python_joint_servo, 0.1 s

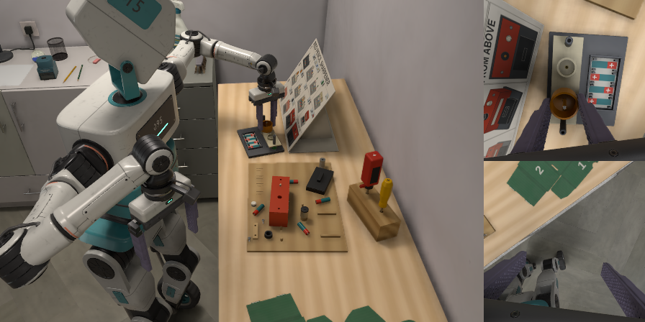R joints 125 69 -91 119 -62 111 -104, 330 -310 301, 0 0 -100, -36 -93 0, 128. L joints 106 105 -113 111 -97 84 -36, 295 529 55, 1 0 -100, -69 -73 -1, 44. Torso joints 394. Base. Camera 722 -875 1094, -27 72 -64, 94 34 -3
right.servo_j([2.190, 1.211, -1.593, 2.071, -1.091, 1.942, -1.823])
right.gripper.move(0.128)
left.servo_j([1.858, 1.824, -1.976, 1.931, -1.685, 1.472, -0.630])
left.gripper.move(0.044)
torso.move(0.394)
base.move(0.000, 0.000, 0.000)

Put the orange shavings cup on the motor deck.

left.servo_j([1.857, 1.824, -1.977, 1.931, -1.686, 1.470, -0.630])
left.gripper.move(0.059)
